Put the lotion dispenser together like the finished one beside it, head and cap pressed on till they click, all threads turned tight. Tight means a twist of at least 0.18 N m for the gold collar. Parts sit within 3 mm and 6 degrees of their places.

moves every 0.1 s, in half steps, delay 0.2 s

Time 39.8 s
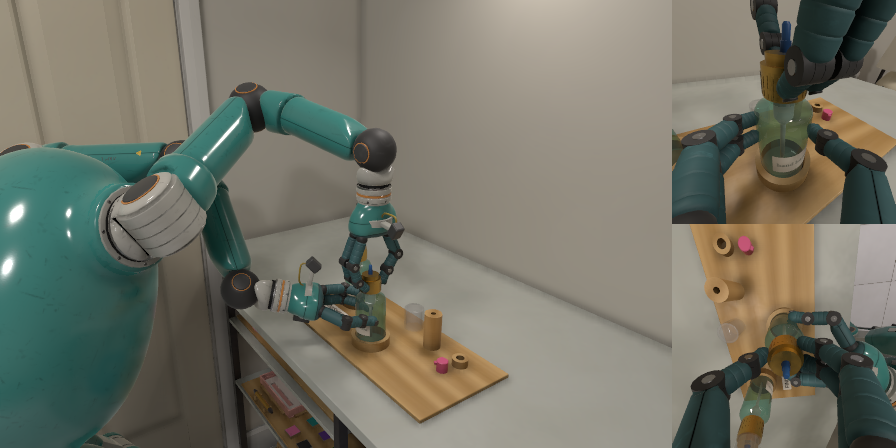C520 R516598454500600500414500449029t500477645i512522646m488524647e458527499 L513613454597523506506500400050t500533645i512467647m488466647e421554497

R498500500498606500500t500520493i500485495m500482494
R500500502500608500500
R500502502500608500500e505524505
R500502502500608500500
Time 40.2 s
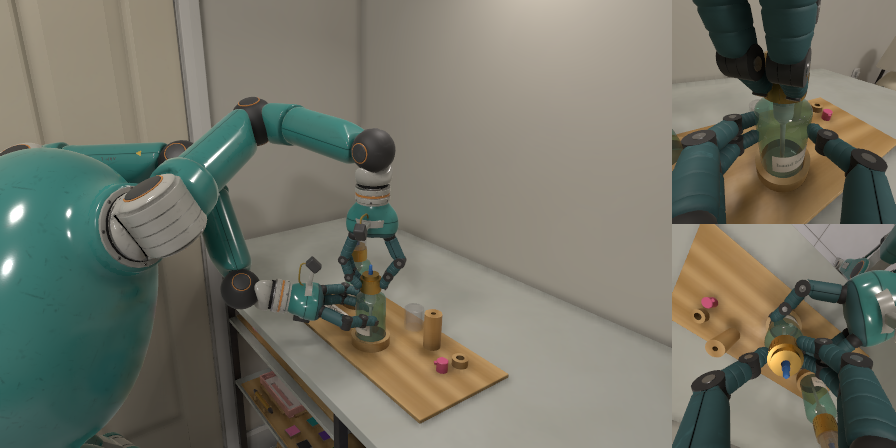C520 R516598454500600500407500536028t500477645i512521646m488524646e458534502 L513613454597523506506500400050t500533645i512466647m488466647e421554497

R498500502500606500500
R500500502500606500500e501522506
R500502502500608502500
R500502502500608500500e502514502
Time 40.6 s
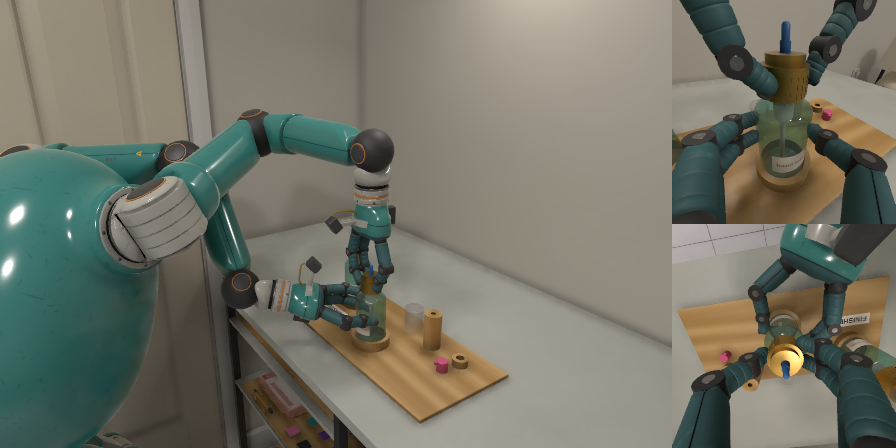C520 R515598454500600500462500592028t500477645i512521646m488524646e459540504 L513613454597523506506500400050t500533645i512466647m488466647e421554497

R500500502498608500500e496492499 Lt500479495i500519495m500520495
R500502502500606500500
R500500502500608500500t500518493i500488496m500484495e502506500
R502500502500608500500t500520492i500486495m500482494e496488499
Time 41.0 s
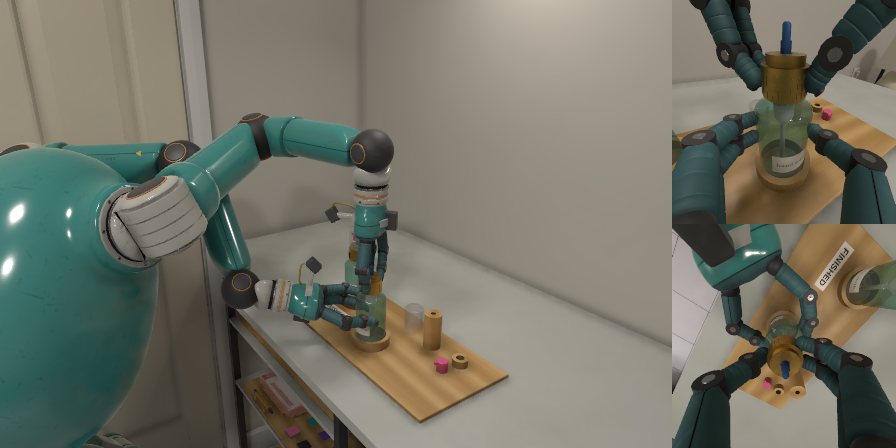C520 R515598454500600500541500591028t500477645i512521646m488524646e459542504 L513613454597523506506500400050t500533645i512466647m488466646e421554497

R502500502500606500500e498494500
R502500502498606500500t500518493i500488496m500484495e502514502
R502502502498608500500t500517494i500489496m500485495e498498500
R502500502500606500500t500514495i500491497m500487496e498488498
